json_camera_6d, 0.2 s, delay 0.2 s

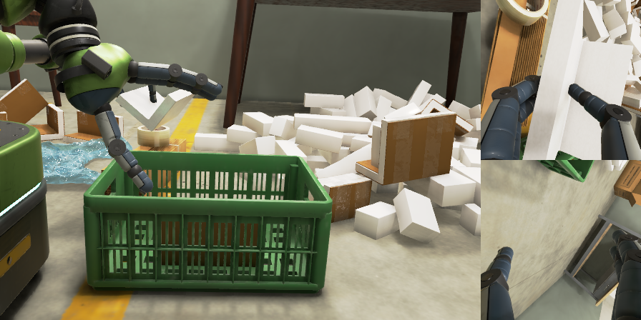R -79 -33 555, 80 58 17, 52 -80 31, 126, tips 0 -75 146, 12 74 147, -12 75 147. L -246 -153 1180, 53 65 54, 83 -54 -16, 17, tips 0 18 144, 12 -16 146, -12 -17 146. Camera 419, 5 -96 -26
{"right": {"position": [-0.079, -0.033, 0.555], "rotation": [-0.315, 0.160, 0.935, 0.517, -0.798, 0.311], "gripper": 0.126, "thumb": [0.000, -0.075, 0.146], "index": [0.012, 0.074, 0.147], "middle": [-0.012, 0.075, 0.147]}, "left": {"position": [-0.246, -0.153, 1.180], "rotation": [-0.191, -0.531, 0.825, 0.826, -0.542, -0.157], "gripper": 0.017, "thumb": [0.000, 0.018, 0.144], "index": [0.012, -0.016, 0.146], "middle": [-0.012, -0.017, 0.146]}}

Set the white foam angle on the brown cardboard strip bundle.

{"right": {"position": [-0.079, -0.033, 0.555], "rotation": [-0.315, 0.160, 0.935, 0.517, -0.798, 0.311], "gripper": 0.126, "thumb": [0.000, -0.074, 0.146], "index": [0.012, 0.074, 0.147], "middle": [-0.012, 0.074, 0.147]}, "left": {"position": [-0.266, -0.093, 1.219], "rotation": [-0.230, -0.524, 0.820, 0.824, -0.553, -0.123], "gripper": 0.003, "thumb": [0.000, 0.011, 0.142], "index": [0.012, -0.011, 0.145], "middle": [-0.012, -0.011, 0.144]}}
